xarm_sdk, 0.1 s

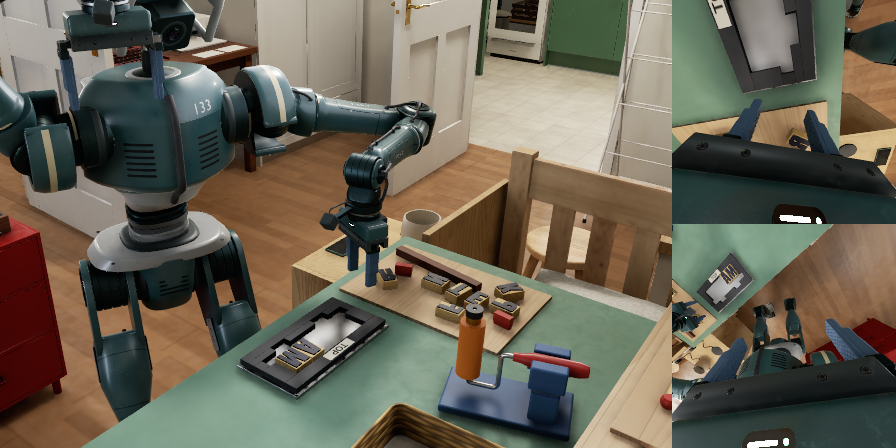R 318 -126 1328, 0 0 -100, 0 -100 0, 110. L 331 289 929, 2 -1 -100, -100 1 -2, 60. Base. Camera 1369 -326 1627, -79 42 -44, 47 88 1
right.set_servo_cartesian([317.7, -125.7, 1328.3, -179.9, 0.0, 0.0])
right.set_gripper_position(850)
left.set_servo_cartesian([330.5, 289.0, 928.7, -178.9, -0.5, -90.5])
left.set_gripper_position(462)
base.move(0.0, 0.0, 0.0)

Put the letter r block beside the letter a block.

right.set_servo_cartesian([317.6, -125.8, 1328.3, -179.9, 0.0, 0.0])
left.set_servo_cartesian([303.2, 337.3, 925.7, -178.9, -0.5, -97.0])
base.move(-0.2, -0.2, 0.0)
